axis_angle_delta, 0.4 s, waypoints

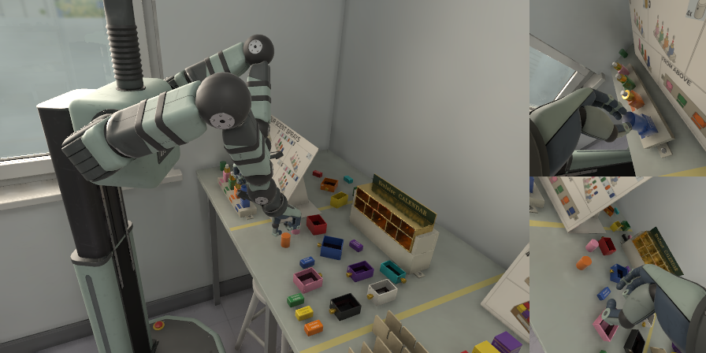R 447 -26 128, -1 -1 -100, 70 72 -1, 12, tips 14 22 91, 14 57 91, 6 37 63, -8 34 56. L 292 261 120, 0 0 -100, 70 -71 0, 14, tips 13 -27 104, 20 -52 105, 5 -53 105, -9 -34 55. Base. Camera 465 -818 708, -9 88 -46, 99 11 2

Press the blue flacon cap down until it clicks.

right position: 0.0 0.0 0.0; gripper: 1.2; thumb: 0.0 -0.1 0.0; index: 0.0 0.0 0.0; middle: 0.0 0.0 0.0; ring: 0.0 0.0 -0.1
left position: 0.0 0.0 -0.2; gripper: 0.4; thumb: 0.0 -0.4 -0.1; index: 0.0 0.4 0.0; middle: 0.0 0.4 0.0; ring: 0.0 0.0 0.0
base: 0.0 0.0 0.0
